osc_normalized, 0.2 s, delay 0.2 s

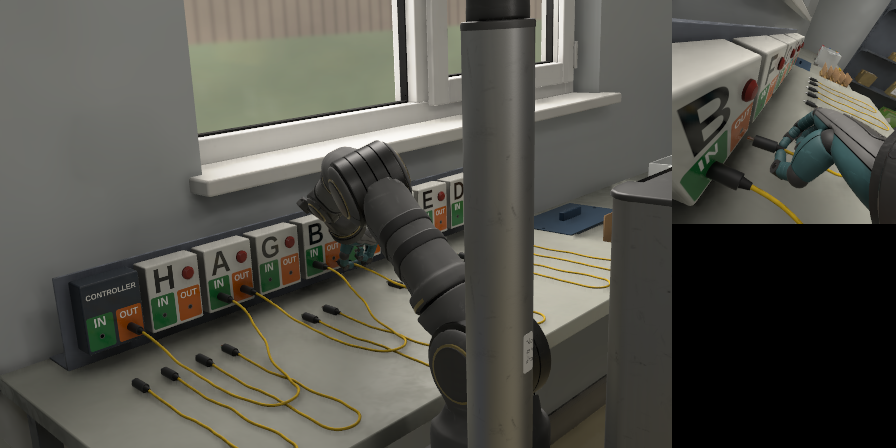R 585 -323 45, 41 -6 -91, -14 -99 0, 0, tips 14 30 91, 16 44 92, 6 38 52. Base. Camera -376 628 487, 70 -67 -25, -70 -71 -6

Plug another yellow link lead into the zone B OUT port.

[0.002, -0.002, 0.003, 0.000, 0.000, 0.000, 1.00, 0.000, 0.000, 0.000, 0.000, 0.000, 0.000, 0.000, 0.000, 0.000, 0.000, 0.000, 0.000]
